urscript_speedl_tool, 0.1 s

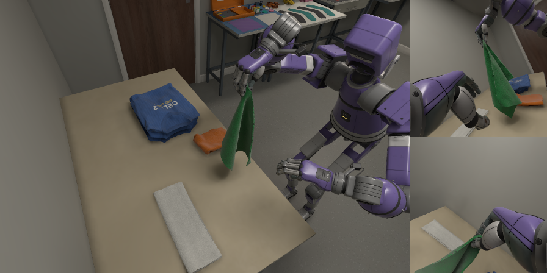R 131 449 623, -21 97 -14, -80 -25 -54, 0, tips 19 37 126, 19 53 126, 4 48 126, -12 47 122. L 292 654 458, -51 75 42, 76 62 -18, 56, tips 15 -11 124, 21 -82 125, 4 -82 126, -13 -83 122. Base. Camera 1697, 1 73 69, 100 -2 0

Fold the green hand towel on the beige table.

speedl(in_tool([0.000, 0.000, 0.000, 0.00, 0.00, 0.00]), a=5) # right
rq_move(255) # right
set_thumb([0.000, 0.000, 0.000]) # right
set_index([0.000, 0.000, 0.000]) # right
set_middle([0.000, 0.000, 0.000]) # right
set_ring([0.000, 0.000, 0.000]) # right
speedl(in_tool([-0.038, -0.047, 0.062, -0.07, 0.39, -0.48]), a=5) # left
rq_move(112) # left
set_thumb([0.000, -0.012, 0.000]) # left
set_index([0.000, 0.000, 0.000]) # left
set_middle([0.000, 0.000, 0.000]) # left
set_ring([0.000, 0.000, 0.000]) # left
set_base([0.000, 0.000, 0.00])
